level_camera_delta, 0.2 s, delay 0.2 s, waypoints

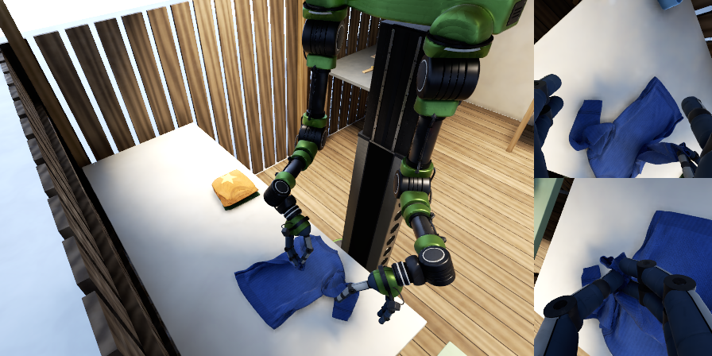R 57 929 633, 2 81 -58, -87 29 39, 0, tips 0 -8 146, 12 5 148, -12 5 147. L 215 884 441, -47 87 -15, -88 -44 18, 118, tips 0 68 145, 12 -67 147, -12 -68 147. Base. Camera 1134, -4 66 75, 100 5 0

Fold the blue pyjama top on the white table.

R508522484498495496500t500526485i500478488m500481490 L500498498501496500499t500499500i500500500m500501500 B500500500
